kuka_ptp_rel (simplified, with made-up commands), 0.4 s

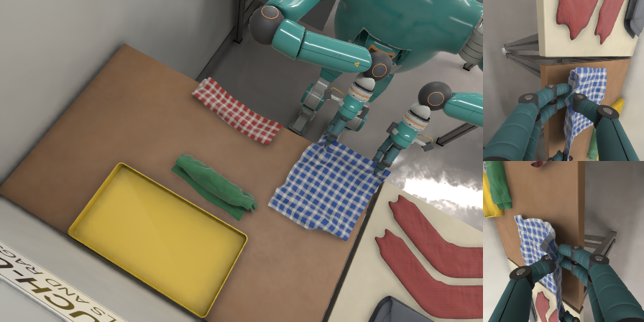R joints 121 44 -75 122 57 -98 -77, 518 -7 854, 62 0 -78, -78 1 -62, 0, tips 0 -9 145, 12 0 145, -12 1 146. L joints 126 75 -87 137 -122 80 96, 519 153 853, 63 0 -77, 77 -1 63, 0, tips 0 10 145, 12 0 145, -12 1 146. Torso joints 312. Base. Camera 974 -109 1669, -31 -10 -95, -49 87 7

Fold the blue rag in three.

R: PTP_REL {A1 1.08, A2 0.26, A3 1.17, A4 -1.16, A5 1.91, A6 -0.22, A7 -1.31}
R: SET_thumb({thumb_x 0.0, thumb_y 1.1, thumb_z 0.0})
R: SET_index({index_x 0.0, index_y -1.1, index_z 0.0})
R: SET_middle({middle_x 0.0, middle_y -1.1, middle_z -1.1})
L: PTP_REL {A1 2.68, A2 0.82, A3 -0.45, A4 -1.20, A5 3.01, A6 -1.20, A7 -1.65}
L: GRIP(0.3)
L: SET_thumb({thumb_x 0.0, thumb_y -2.2, thumb_z -2.1})
L: SET_index({index_x 0.0, index_y 1.0, index_z 0.0})
L: SET_middle({middle_x 0.0, middle_y 1.0, middle_z -1.0})
